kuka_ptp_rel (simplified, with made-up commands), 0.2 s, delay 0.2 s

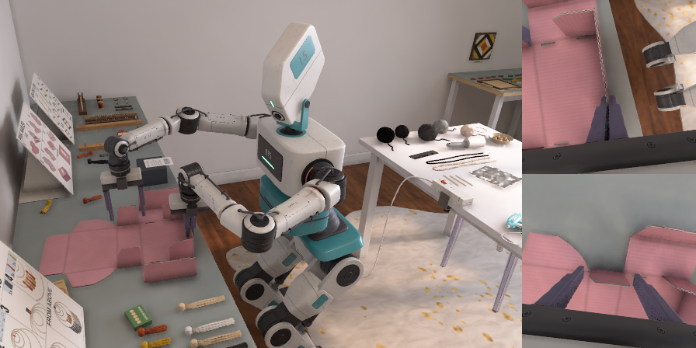R joints 100 14 -107 47 -71 88 -53, 607 -155 46, -4 1 -100, -99 11 4, 96. L joints 85 27 -79 102 92 -85 -22, 430 20 44, -1 -25 -97, -99 11 -2, 3. Torso joints 194. Base. Camera 717 1238 907, -36 -81 -46, -92 38 4

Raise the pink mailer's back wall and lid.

R: PTP_REL {A1 0.99, A2 1.48, A3 0.14, A4 3.31, A5 0.04, A6 0.02, A7 1.73}
L: PTP_REL {A1 0.03, A2 -0.01, A3 0.00, A4 0.07, A5 -0.01, A6 -0.01, A7 0.07}
L: GRIP(0.4)
